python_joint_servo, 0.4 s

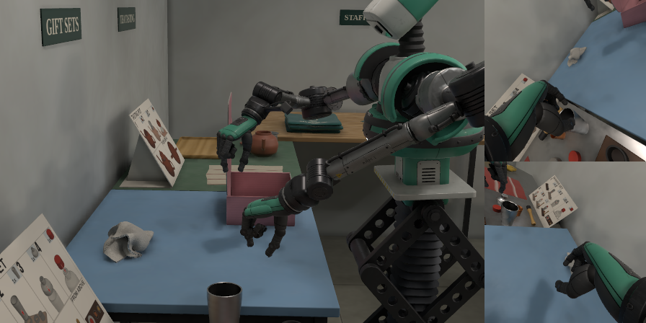R joints 59 50 -61 123 53 -63 28, 451 -51 232, 9 8 -99, 76 64 12, 21, tips 15 22 124, 15 72 125, 6 44 74, -10 40 66, -21 39 60. L joints 31 105 -59 124 121 -12 -42, 384 327 159, 16 -11 -98, -81 55 -20, 19, tips 15 -23 124, 15 -70 125, 6 -44 75, -9 -40 66, -21 -39 60. Torso joints 314. Base. Camera 408 1597 644, 1 -97 -23, -100 -2 2
right.servo_j([1.025, 0.867, -1.060, 2.149, 0.926, -1.103, 0.497])
right.gripper.move(0.021)
right.move_thumb(0.015, 0.022, 0.124)
right.move_index(0.015, 0.072, 0.125)
right.move_middle(0.006, 0.044, 0.074)
right.move_ring(-0.010, 0.040, 0.066)
right.move_little(-0.021, 0.039, 0.060)
left.servo_j([0.541, 1.837, -1.032, 2.172, 2.112, -0.202, -0.742])
left.gripper.move(0.019)
left.move_thumb(0.015, -0.023, 0.124)
left.move_index(0.015, -0.070, 0.125)
left.move_middle(0.006, -0.044, 0.075)
left.move_ring(-0.009, -0.040, 0.066)
left.move_little(-0.021, -0.039, 0.060)
torso.move(0.314)
base.move(0.000, 0.000, 0.000)

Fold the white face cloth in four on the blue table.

right.servo_j([1.026, 0.867, -1.059, 2.150, 0.926, -1.105, 0.498])
right.move_little(-0.021, 0.039, 0.059)
left.servo_j([0.632, 1.719, -1.070, 2.129, 1.938, -0.291, -0.510])
left.gripper.move(0.018)
left.move_index(0.014, -0.070, 0.126)
left.move_middle(0.006, -0.043, 0.074)
left.move_ring(-0.010, -0.040, 0.066)
